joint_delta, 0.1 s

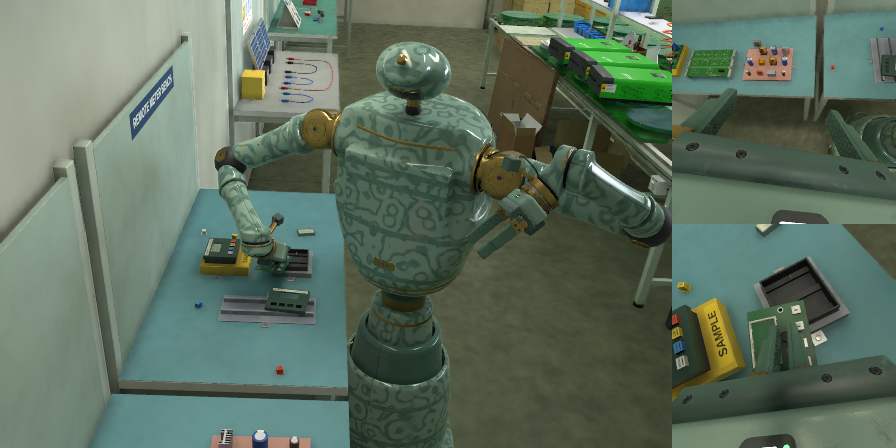R joints 23 65 -59 123 131 -141 96, 141 -343 812, -71 -20 -67, -27 96 0, 10. L joints 20 84 22 127 -94 87 -53, 408 303 1201, 51 -53 -67, -85 -44 -30, 110. Torso joints 322. Base. Camera 1434 589 1774, -77 -44 -47, -52 85 5

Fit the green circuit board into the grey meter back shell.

R451509464589414498514497 L500500501500500501500500 B500500500
